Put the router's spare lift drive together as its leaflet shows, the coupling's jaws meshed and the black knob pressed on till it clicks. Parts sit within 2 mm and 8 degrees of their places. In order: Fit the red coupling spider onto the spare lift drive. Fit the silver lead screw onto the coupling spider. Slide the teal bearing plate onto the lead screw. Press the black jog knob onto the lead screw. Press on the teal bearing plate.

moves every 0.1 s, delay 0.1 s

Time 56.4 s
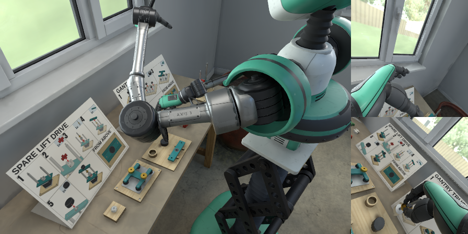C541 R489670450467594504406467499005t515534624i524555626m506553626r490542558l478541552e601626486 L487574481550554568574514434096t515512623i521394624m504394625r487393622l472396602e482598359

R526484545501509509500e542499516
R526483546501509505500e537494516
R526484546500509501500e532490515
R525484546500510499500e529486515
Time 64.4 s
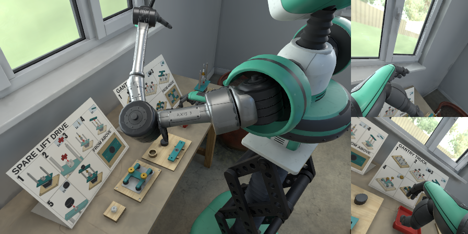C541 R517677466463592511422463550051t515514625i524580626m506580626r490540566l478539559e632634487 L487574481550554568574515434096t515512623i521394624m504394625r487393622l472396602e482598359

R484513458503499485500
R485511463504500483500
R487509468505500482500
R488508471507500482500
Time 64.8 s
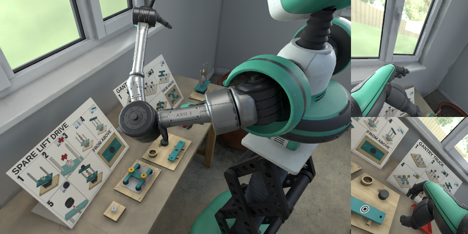C541 R511683449483597515415478548051t515514625i524580626m506580626r490540566l478539559e615640477 L487574480550554568574515434096t515512623i521394624m504394625r487393622l472396602e482598359

R488508472508500483500e456497472
R488509470508501484500e457494469
R488510469507500485500e458490469
R489512470506500489500e464488473
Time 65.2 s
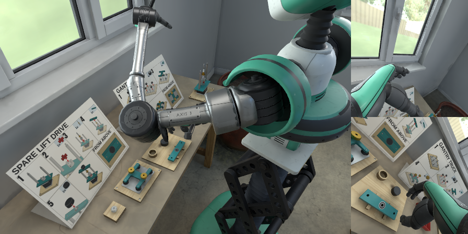C541 R507687437507596525412494547051t515514625i524580626m506580626r490540566l478539559e597639465 L487574481550554568574515434096t515512623i521394624m504394625r487393622l472396602e482598359

R490513476504500493500e474490475
R494515486502500497500e487496482
R498515494
R501510499
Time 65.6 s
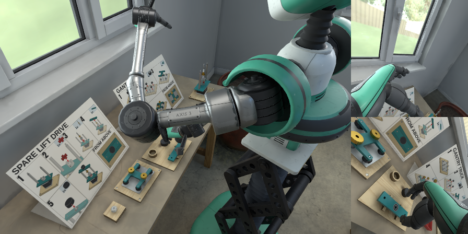C541 R504693429516594531412500547051t515514625i524580626m506580626r490540566l478539559e586635455 L486574480550554568574515434096t515512623i521394624m504394625r487393622l472396602e482598359

hold
hold
hold
R500507501500499499500
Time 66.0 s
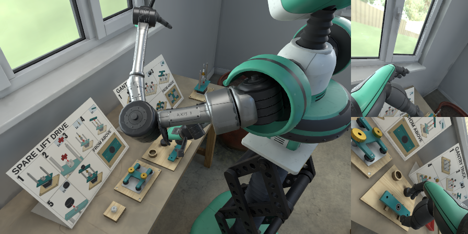C541 R505694429515594530412499547051t515514625i524580626m506580626r490540566l478539559e586636454 L487574481550554568574515434096t515512623i521394624m504394625r487393622l472396602e482598359

R500514501
R500519500
R500518499
R500515499
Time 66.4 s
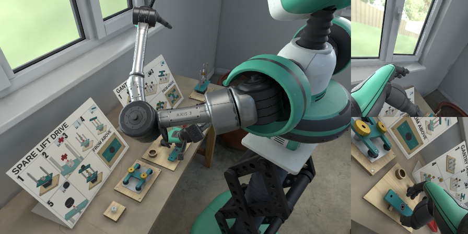C541 R505700429516594530411500546051t515514625i524580626m506580626r490540566l478539559e586637453 L487574481550554568574515434096t515512623i521394624m504394625r487393622l472396602e482598359

R499511500
R500506500
hold
hold
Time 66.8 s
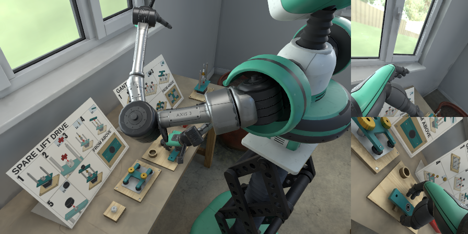C541 R505704429516594530411500546051t515514625i524580626m506580626r490540566l478539559e586637451 L487574480550554568574515434096t515512623i521394624m504394625r487393622l472396602e482598359

hold
Rt500506500i500494500m500494500
Rt500511500i500488500m500488500
Rt500512500i500487500m500487500
Rt500506499i500493499m500494499
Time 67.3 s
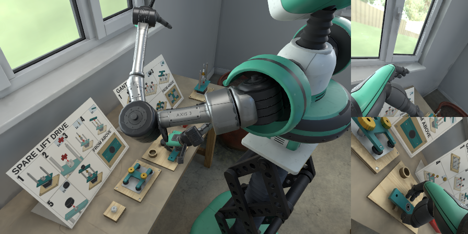C541 R505704429516594530411500546034t515522625i524571626m506571626r490540566l478539559e587637451 L487574480550554568574515434096t515512623i521394624m504394625r487393622l472396602e482598359

Ri500497499m500498499
Rt500506499i499495499m500497499r500500499
Rt501511498i499493499m500495499r500500497l501501498
Rt501513497i499493498m500494498
Rt501514497i499492498m500493498r500500497l501501497
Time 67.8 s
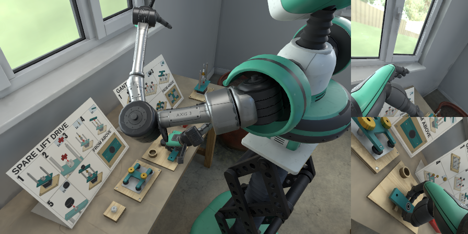C541 R505704429516594530411500546026t515525624i524566626m506567625r490540565l479539559e587637451 L487574480550554568574515434096t515512623i521394624m504394625r487393622l472396602e482598359

Rr500500497
Rl500500498
Rr500500497l500500498
hold
R500493500t501513497m499494498r499500497l500501498
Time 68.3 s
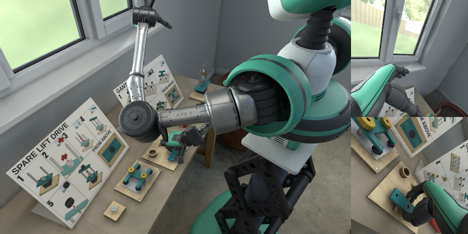C541 R505704429516594530411500546025t515525624i524566626m507566625r491540560l479540554e587637451 L487574480550554568574515434096t515512623i521394624m504394625r487393622l472396602e482598359

R500482501
R504474510499499502500r500501498l500501498
R510472525496499506500
R515475537494499511500e532502550
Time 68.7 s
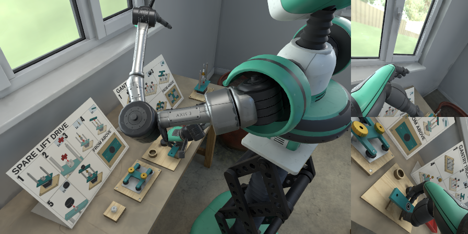C541 R505697431514595529411499545025t515525624i524566626m506566625r490541557l478541552e588637454 L486574480550554568574515434096t515512623i521394624m504394625r487393622l472396602e482598359

R515479538493499515500i499493498m500495498r499501499l500501499e539500550
R514483535492498517500e543499543
R513486531492498518500e545497536
R514486531493498519500r500502499
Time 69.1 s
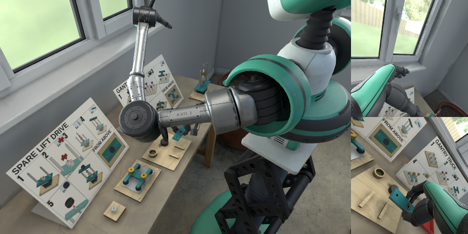C541 R510688446492598519412484544025t515525624i524566626m506566625r490542556l478542551e603638474 L487574481550554568574514434096t515512623i521394624m504394625r487393622l472396602e482598359

R514485533494498519500
R516483538496498517500
R517480544498499513500
R518478548500500509500e537477525
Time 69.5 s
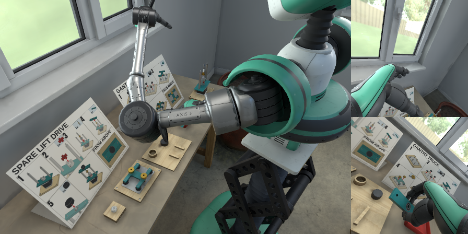C541 R515681460467594511417465544025t515525624i524565626m506566625r490543555l478542551e623634486 L487574480550554568574515434096t515512623i521394624m504394625r487393622l472396602e482598359

R517477549502501504500
R516477549504501500500
R516476548505501498500
R516476548505501498500
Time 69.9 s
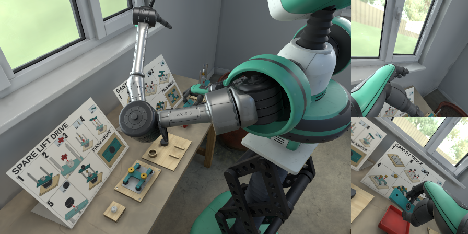C541 R522672481462591515419459543025t515525624i524565626m506566625r490543555l478542551e636625496 L487574481550554568574514434096t515512623i521394624m504394625r487393622l472396602e482598359

R516476549505502498500e522471514
R517476549505502498500e521470512
R517476549505501498500e521471509
R516477549504501497500e519473507
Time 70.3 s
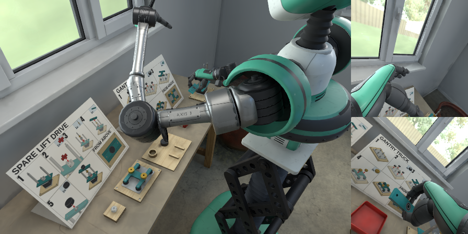C541 R529662502465591522419459542025t515525624i524565626m506566625r490543555l478542551e646613501 L487574481550554568574515434096t515512623i521394624m504394625r487393622l472396602e482598359

R515476549504502495500e515474506
R515477548504502491500
R514479546504503486500
R512484544503503482500
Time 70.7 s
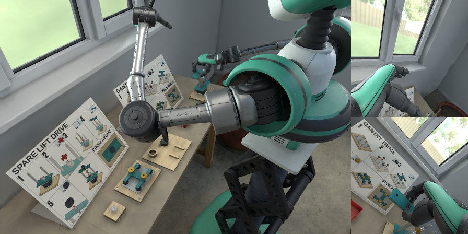C541 R536652522474592528416464541025t515525624i524565626m506566625r490543555l478542551e652602504 L487574481550554568574515434096t515512623i521394624m504394625r487393622l472396602e482598359

R510487540502503481500
R509491538501503481500
R510495538501503481500
R511498538500503484500
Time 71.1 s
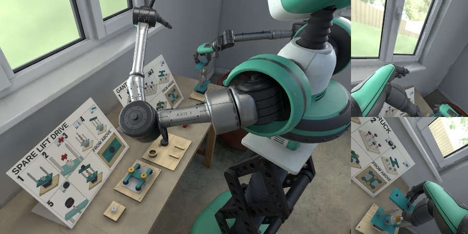C541 R541648539501595531412486545025t515525624i524565626m506566625r490543555l478542551e647596507 L487574481550554568574514434096t515512623i521394624m504394625r487393622l472396602e482598359

R510501535500502489500
R508506527500501494500
R505511514
R502511504
